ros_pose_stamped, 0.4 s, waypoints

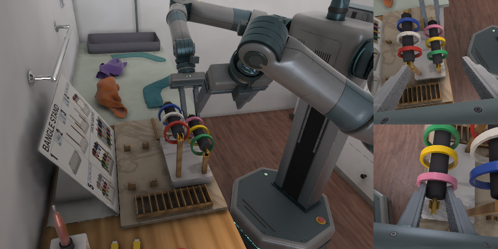R 585 -103 141, 19 58 -80, 95 -31 0, 35. L 659 121 333, -19 -57 -80, -95 32 0, 98. Base. Camera 1072 590 682, -46 -69 -56, -85 53 4
right_pose: {position: {x: 0.5852, y: -0.1035, z: 0.1409}, orientation: {x: -0.768, y: -0.555, z: -0.259, w: 0.188}}
right_gripper: {position: 0.0347}
left_pose: {position: {x: 0.6595, y: 0.1213, z: 0.3328}, orientation: {x: 0.553, y: -0.771, z: 0.183, w: 0.257}}
left_gripper: {position: 0.0981}
base: {forward: 0.0000, left: 0.0000, turn_left: 0.000}

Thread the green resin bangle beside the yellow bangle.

right_pose: {position: {x: 0.5858, y: -0.1036, z: 0.1272}, orientation: {x: -0.765, y: -0.556, z: -0.262, w: 0.192}}
right_gripper: {position: 0.0000}
left_pose: {position: {x: 0.6594, y: 0.1213, z: 0.3329}, orientation: {x: 0.553, y: -0.771, z: 0.183, w: 0.256}}
